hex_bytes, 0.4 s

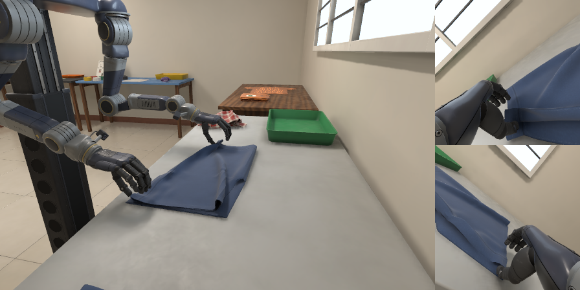R -221 347 607, 42 90 -10, 88 -43 -21, 48, tips 15 15 124, 21 78 125, 4 78 125, -12 77 122, -28 80 109. L 8 341 984, 41 91 -10, -88 42 20, 49, tips 15 -14 124, 21 -78 125, 4 -78 125, -12 -77 122, -28 -80 110. Base. Camera 386, 0 35 94, 100 1 0

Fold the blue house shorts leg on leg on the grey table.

7FD8087ED8418008048118008008008008008008008008008008008008008008008068047F47E280D7FD82B800800800800800800800800800800800800800800800800800800
